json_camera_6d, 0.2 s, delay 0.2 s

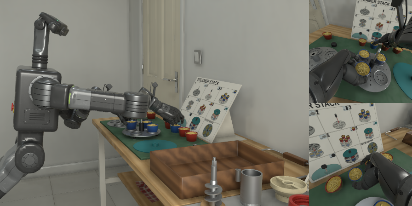R 99 91 1652, 25 64 73, 92 7 -38, 44, tips 15 6 124, 15 87 125, 6 43 74, -10 40 66, -21 39 60. L -120 94 1652, 52 79 -34, -67 13 -73, 33, tips 15 -14 125, 15 -80 125, 6 -45 62, -10 -43 56, -22 -42 51. Base. Camera 443, 0 -99 -17
{"right": {"position": [0.099, 0.091, 1.652], "rotation": [0.292, -0.767, 0.572, 0.922, 0.068, -0.380], "gripper": 0.044, "thumb": [0.015, 0.006, 0.124], "index": [0.015, 0.087, 0.125], "middle": [0.006, 0.043, 0.074], "ring": [-0.010, 0.040, 0.066], "little": [-0.021, 0.039, 0.060]}, "left": {"position": [-0.120, 0.094, 1.652], "rotation": [0.532, -0.605, -0.592, -0.670, 0.127, -0.732], "gripper": 0.033, "thumb": [0.015, -0.014, 0.125], "index": [0.015, -0.080, 0.125], "middle": [0.006, -0.045, 0.062], "ring": [-0.010, -0.043, 0.056], "little": [-0.022, -0.042, 0.051]}, "base": [0.000, 0.000, 0.000]}

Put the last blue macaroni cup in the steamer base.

{"right": {"position": [0.105, 0.114, 1.672], "rotation": [0.287, -0.769, 0.571, 0.922, 0.061, -0.382], "gripper": 0.031, "thumb": [0.015, 0.016, 0.124], "index": [0.015, 0.076, 0.125], "middle": [0.006, 0.043, 0.074], "ring": [-0.010, 0.041, 0.065], "little": [-0.021, 0.039, 0.060]}, "left": {"position": [-0.120, 0.102, 1.654], "rotation": [0.531, -0.606, -0.592, -0.670, 0.128, -0.732], "gripper": 0.019, "thumb": [0.015, -0.016, 0.125], "index": [0.015, -0.079, 0.125], "middle": [0.006, -0.045, 0.062], "ring": [-0.010, -0.044, 0.055], "little": [-0.021, -0.041, 0.051]}, "base": [0.000, 0.000, 0.000]}
